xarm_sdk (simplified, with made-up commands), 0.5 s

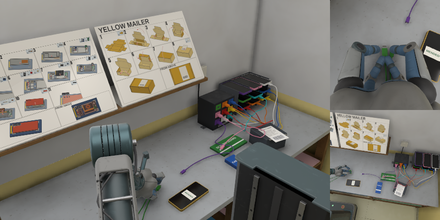R -228 -540 23, -63 -33 -71, 10 86 -50, 22, tips 0 -31 157, 30 0 158, 0 10 156, -10 0 156. Base. Camera 349 214 854, -58 -67 -47, -75 66 -1
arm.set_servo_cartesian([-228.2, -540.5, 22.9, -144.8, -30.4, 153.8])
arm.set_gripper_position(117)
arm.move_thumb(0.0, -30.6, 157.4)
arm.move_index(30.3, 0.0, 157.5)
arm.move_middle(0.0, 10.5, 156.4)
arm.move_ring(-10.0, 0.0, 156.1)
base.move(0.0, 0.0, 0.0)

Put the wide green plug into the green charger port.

arm.set_servo_cartesian([-228.1, -540.6, 31.9, -144.8, -30.4, 153.8])
arm.set_gripper_position(40)
arm.move_thumb(0.0, -31.0, 158.1)
arm.move_index(30.7, 0.0, 157.6)
arm.move_middle(0.0, -5.1, 146.8)
arm.move_ring(5.2, 0.0, 146.7)
base.move(0.1, 0.0, 0.0)
